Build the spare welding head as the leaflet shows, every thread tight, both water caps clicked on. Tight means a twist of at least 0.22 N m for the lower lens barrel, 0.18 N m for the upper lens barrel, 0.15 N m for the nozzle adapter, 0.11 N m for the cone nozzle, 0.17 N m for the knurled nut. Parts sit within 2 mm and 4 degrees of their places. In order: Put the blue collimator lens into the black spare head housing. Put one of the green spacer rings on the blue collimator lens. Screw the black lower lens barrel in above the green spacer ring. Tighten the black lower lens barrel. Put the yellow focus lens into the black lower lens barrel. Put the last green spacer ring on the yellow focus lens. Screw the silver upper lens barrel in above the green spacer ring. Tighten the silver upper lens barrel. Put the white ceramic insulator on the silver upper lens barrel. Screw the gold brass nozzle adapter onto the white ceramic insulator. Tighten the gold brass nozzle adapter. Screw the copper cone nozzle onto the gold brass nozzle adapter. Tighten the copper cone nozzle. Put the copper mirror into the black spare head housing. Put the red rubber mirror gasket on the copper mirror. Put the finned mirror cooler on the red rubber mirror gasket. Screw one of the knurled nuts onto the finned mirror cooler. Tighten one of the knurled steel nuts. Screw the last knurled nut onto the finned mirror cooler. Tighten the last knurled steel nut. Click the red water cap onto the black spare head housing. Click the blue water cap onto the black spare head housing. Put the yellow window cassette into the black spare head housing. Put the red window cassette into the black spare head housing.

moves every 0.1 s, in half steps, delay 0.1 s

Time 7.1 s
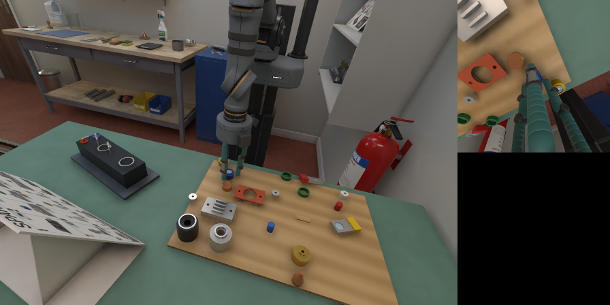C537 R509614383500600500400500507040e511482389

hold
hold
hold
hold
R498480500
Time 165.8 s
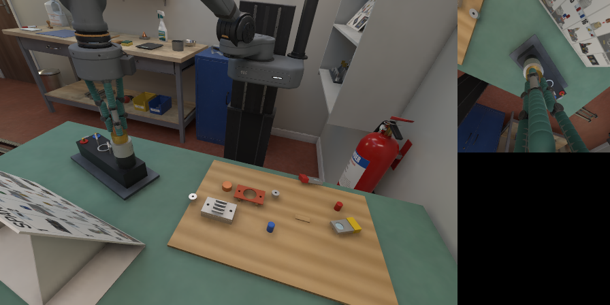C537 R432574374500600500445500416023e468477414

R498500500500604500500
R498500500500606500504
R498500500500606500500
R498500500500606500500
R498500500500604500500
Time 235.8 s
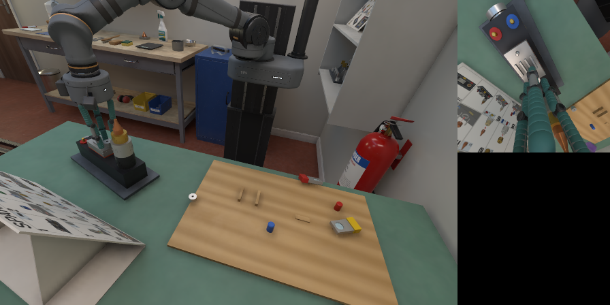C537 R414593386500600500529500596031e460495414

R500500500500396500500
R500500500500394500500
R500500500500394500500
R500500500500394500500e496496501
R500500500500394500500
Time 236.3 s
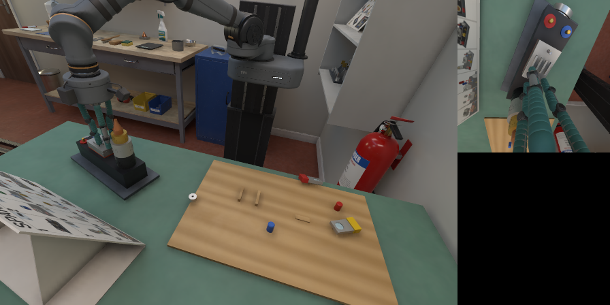C537 R414593386500600500436500576031e458492415

R500500500500394500500
R500500500500394500500
R498500500500394500500
R500500500500394498500
R502500500500394498500
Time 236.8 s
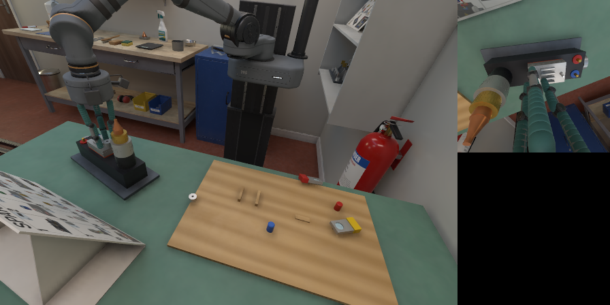C537 R414593386500600500401499487031e457491416

R500500500500394500500
R500500500500394500500
R500500500500402500500
R500500500500438500500
hold
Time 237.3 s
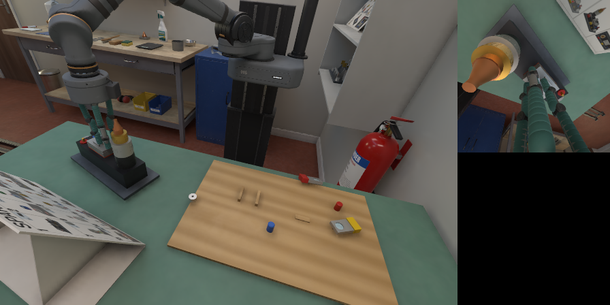C537 R414593386500600500455500411031e454489417

hold
hold
R500500500498500500484
R500500500500506500500
R500500502500542500500
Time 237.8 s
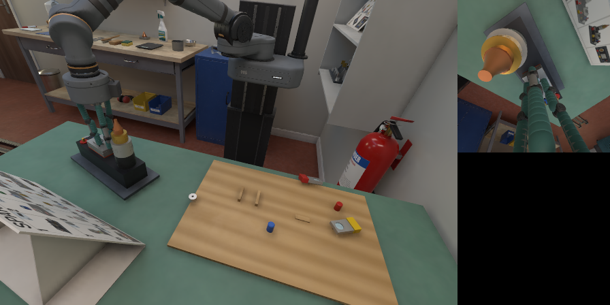C537 R415593385500600500464500407030e454489417

R500500500500584500500
R500500500500604500500
R500500500500604500500
R500500500500606500500
R500500500500606500500
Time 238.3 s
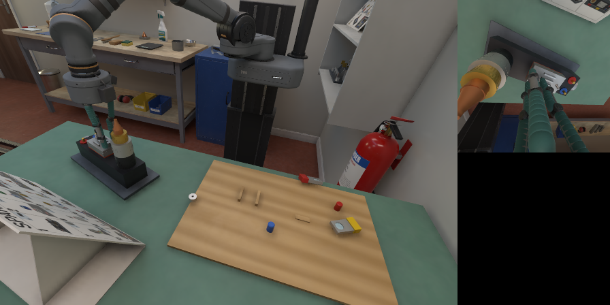C537 R414593386500600500412500453022e455490416

R498500500500606500504
R498500500500608500500e511512494
R498500500500608500500
R498500498500606500500
R498498498498604500500
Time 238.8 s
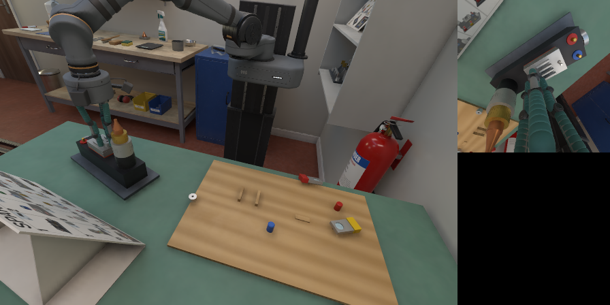C537 R415593386500600500413500550022e458492415

R498498500498606500500
R498498498500606500500
R498498498500606500500
R498498500500606500500
R498498500500606502500
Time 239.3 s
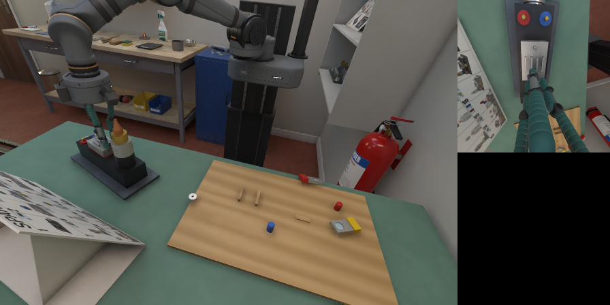C537 R415593386501600500493500600022e459495414

R498498500500606502500
R498498500500606500500
R498498500500606500500e511518498
R498498500500606500500
R498498500500606502500
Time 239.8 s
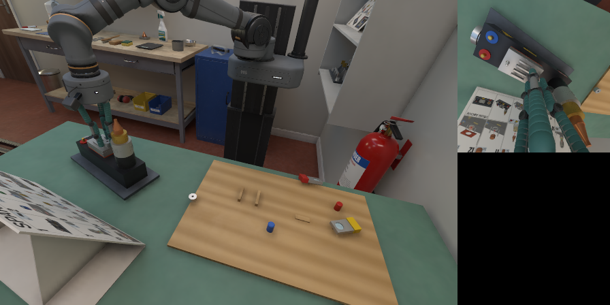C537 R415593386501600500580499560022e461498414

R498498500500606500500
R498498500500606500500
R498498500500606500500
R498498500500606500500
R498498500500600500510
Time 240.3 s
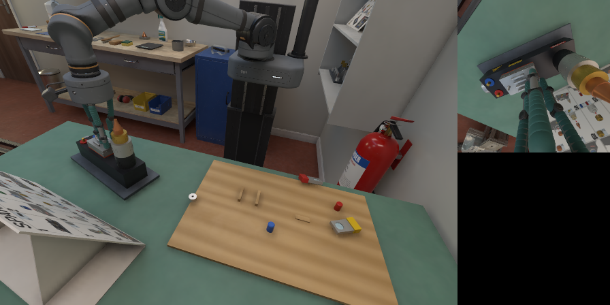C537 R415593386500600500594500466022e463502414

R498498500500562500509
R498498502500516500500
R500502500502458500500
R502502498502412500500
R502502498500394500500
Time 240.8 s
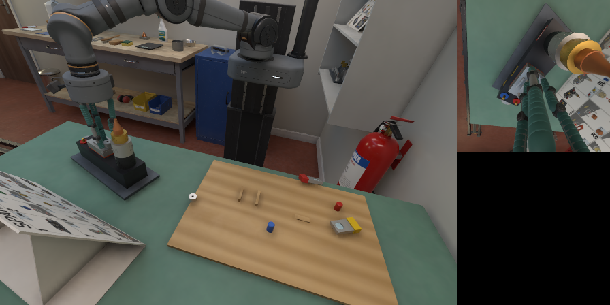C537 R414593386500600500577500436031e464503414

R500500500500390500500
R500500502500390500500e494494501
R500500500500390500500
R500500500500392500500
R500500500500390500500
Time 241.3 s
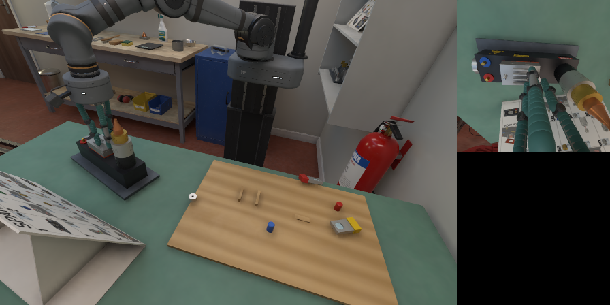C537 R414593386500600500595500531031e462500414

R500500502500392500500
R500500500500392500500
R500500500500390500500
R500500500500392500500
R500500500500390500500
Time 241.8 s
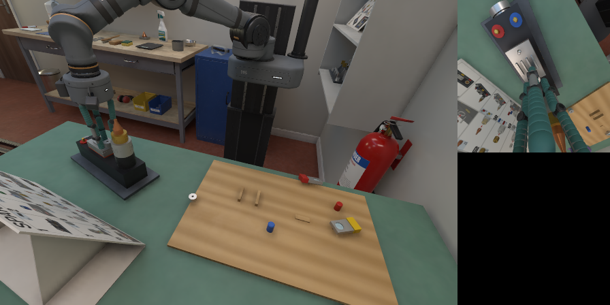C537 R414593386500600500523500597031e460496414

R500500500500390498500
R500500500500390498500
R500500500500392500500
R500500500498390500500
R502500498500390500500
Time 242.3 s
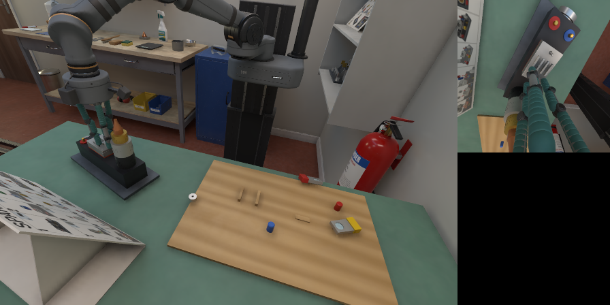C537 R414593386500600500429500570031e458492415

R500500500500392500500
R500500500500390500500
R498500502500390500500
R500500500500390500500
R500500500500392500500
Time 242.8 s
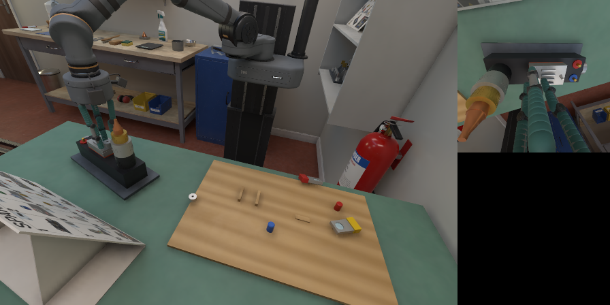C537 R414593386500600500403500475031e456490416

R500500500500392500500
R500500500500390500500
R500500500500398500500
R500500500500436500500
hold
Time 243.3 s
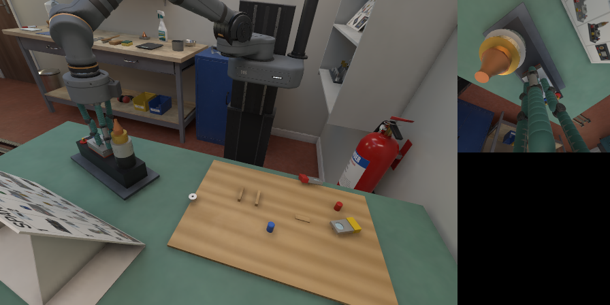C537 R414593386500600500469500405031e454489417

R500500500500498500500
hold
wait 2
R500500500500500500482
R500500500500506500500
R500500500500542500500
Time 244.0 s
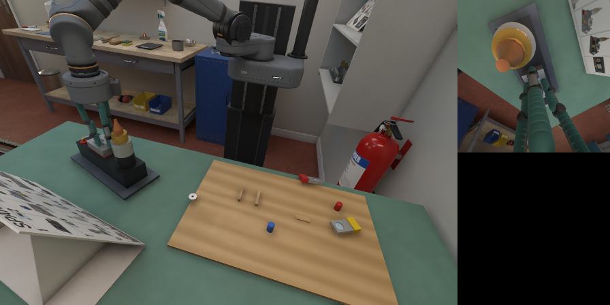C537 R414593386500600500478500402031e454489418

R500500500500584500500
R500500500500602500500e510508490
R498500500500606500500
R498500498500606500500
R498500498500606500500
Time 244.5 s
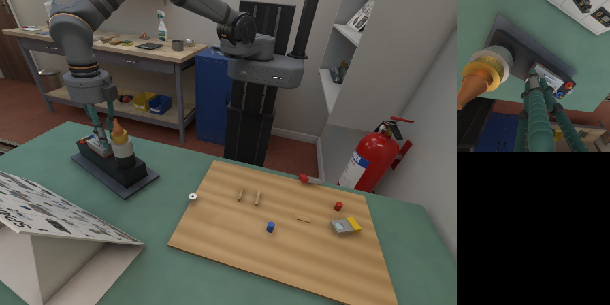C537 R415593386500600500420500440022e455490416

R498500498500606500500
R498500498500604500500
R498500498500604500500
R498498500498608500500
R498498500498608500500
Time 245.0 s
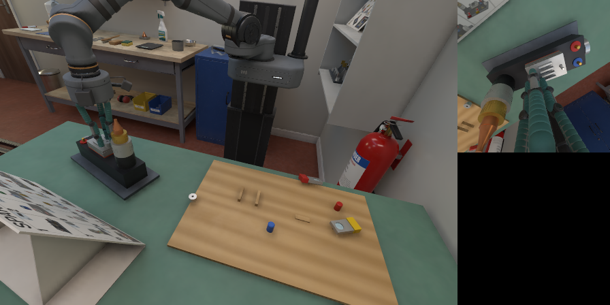C537 R415593386500600500406500534022e457492415

R498498500500606500500
R498498500500606500500
R498498500500604500500
R498498500500606500500
R498498500500606500500
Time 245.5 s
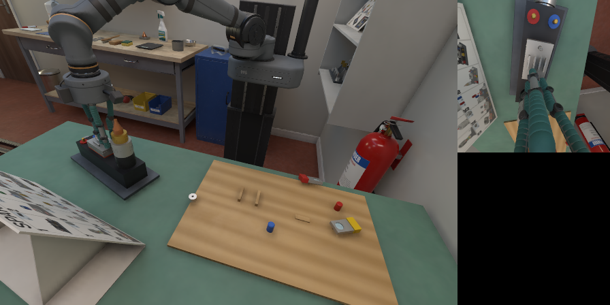C537 R415593386501600500478500598022e459494414

R498498500500608500500
R498498500500606500500e511516498
R498498500500606500500
R498498500500608500500
R498498500500606500500
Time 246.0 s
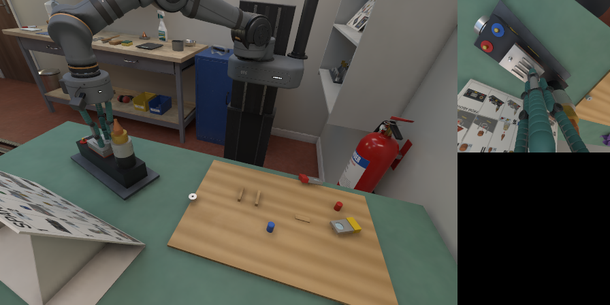C537 R415593386501600500570500572022e461498414

R498498502500610500500
R498498502502610500500
R500498500500610500500
R500498498500612500500
R498498498500604502500
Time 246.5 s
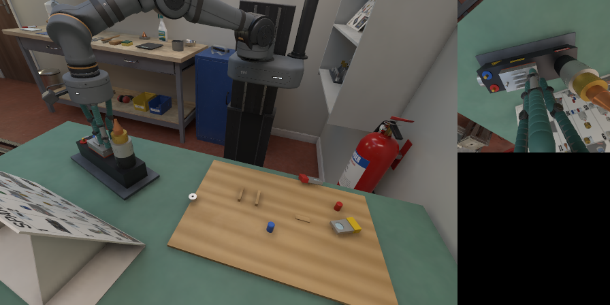C537 R415593386501600500599499483022e463501414

R496498499500568500500
R498498502500530500500
hold
hold
R500498500500516500500
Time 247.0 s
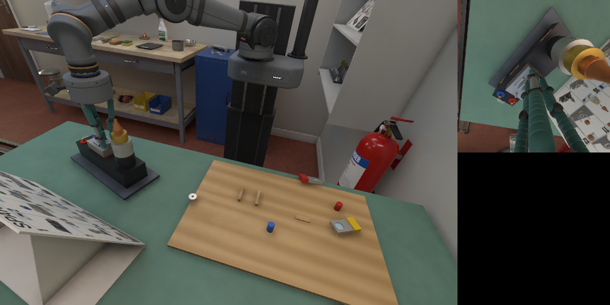C537 R414593386500600500578500438022e463503414

R500498500500530500500
R500498500500524500500
hold
hold
R498498498500502500513
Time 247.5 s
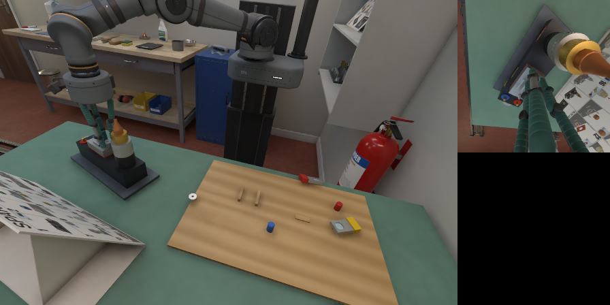C537 R414593386500600500569500428022e464503414

hold
hold
hold
R502502500
hold
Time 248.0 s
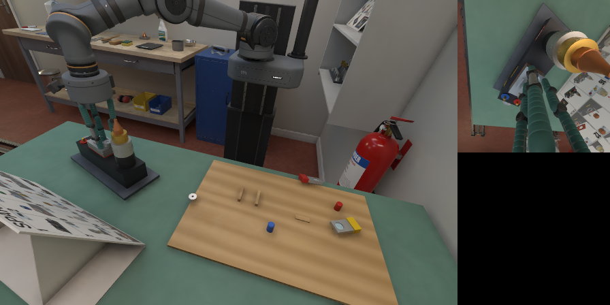C537 R414593385500600500569500427035e463503413

hold
hold
R503482507e507494504
R509462516500494500521
R529446537500476500500
R551442556500456500500
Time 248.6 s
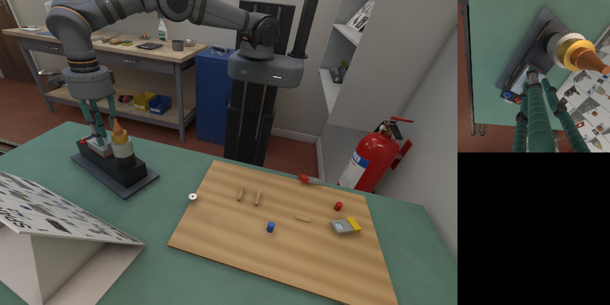C537 R415589387500600500570500428036e465501414

R575446551500444500500
R592458528502442500500
R603478497502438498500
R604500471502438498500
R600516452504436499500
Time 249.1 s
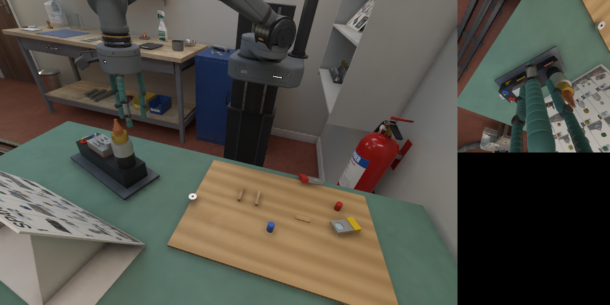C537 R435577396499600499595500470056e485482421

R594526442504438499500
R588534433502438498500
R580538431500438498500
R577544428500438498500
R571548427500440500500
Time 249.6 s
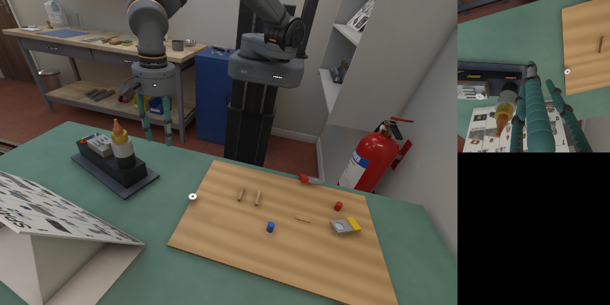C537 R460585380500600500596500529056e500482412

R567554424498438500500
R565556426498438500500
R557562432498440500500
R548566439498444500500
R532558456498462500500
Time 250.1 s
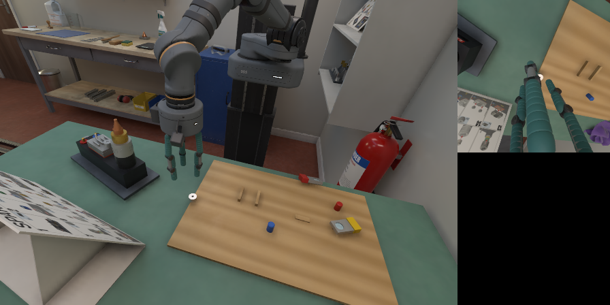C537 R478599361500600501564499576056e508492399

R518544475498482500500
R504522491
R500506500
R498500502498500502500
hold
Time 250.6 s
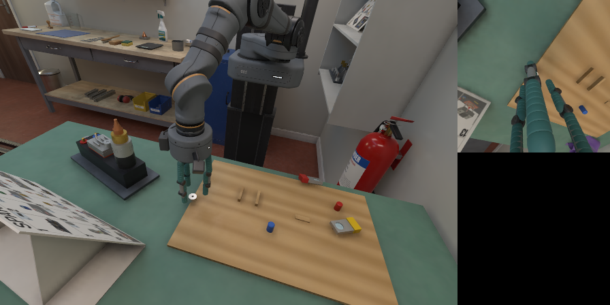C537 R483609355500600500549499587056e509499393

R500500500500500500500
R500500500
hold
R500502500500500500482
R500514500
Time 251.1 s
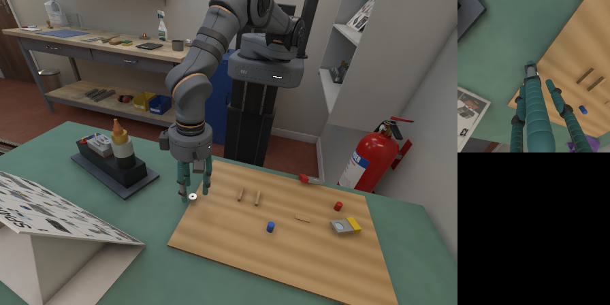C537 R483609355500600500549500587056e509499393

R500524500
R500526500e502524500
R500522500
R500512500
R500504500
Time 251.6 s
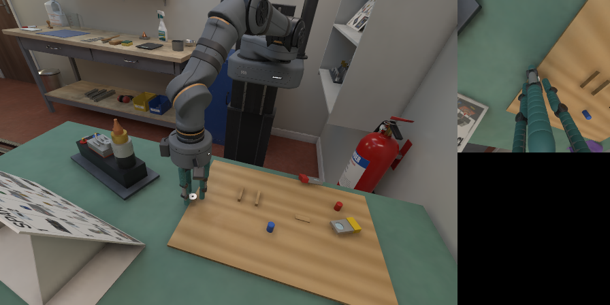C537 R483614355500600500549500587038e509504393

hold
R500500500500500500477
hold
hold
hold
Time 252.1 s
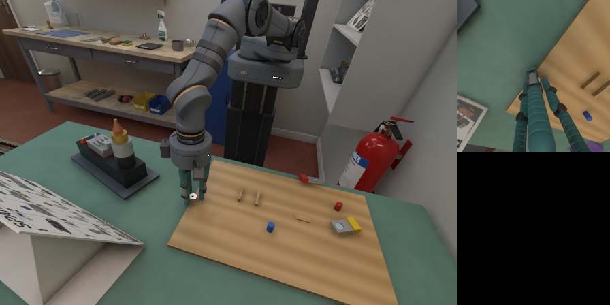C537 R483615355500600500549500587032e509504393

hold
hold
hold
hold
hold
